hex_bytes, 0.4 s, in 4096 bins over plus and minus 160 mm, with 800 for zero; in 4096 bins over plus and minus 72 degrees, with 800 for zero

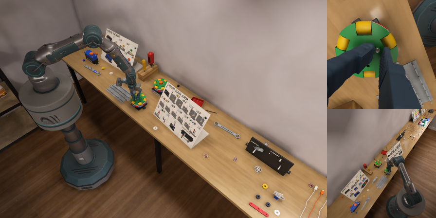R -247 1322 1226, 0 100 0, -100 0 2, 15. Base. Camera 2235, -1 77 64, 100 1 0

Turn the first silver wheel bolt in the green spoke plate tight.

86A7ED7F78007FD4AAD63800800800
